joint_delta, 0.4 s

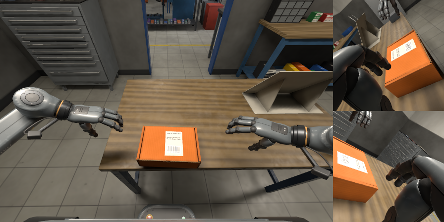R joints -55 70 45 140 129 -45 -58, 360 -275 972, 23 35 -91, 49 76 42, 90, tips 17 -7 123, 28 100 125, 6 100 125, -17 100 121. L joints -10 72 4 114 -60 69 109, 393 229 973, 4 -26 -97, -16 95 -26, 90, tips 17 7 123, 28 -99 125, 6 -100 124, -17 -100 121. Torso joints 637. Base. Head 0 49. Camera 128 0 1389, 66 0 -75, 0 -100 0

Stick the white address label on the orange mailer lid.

done
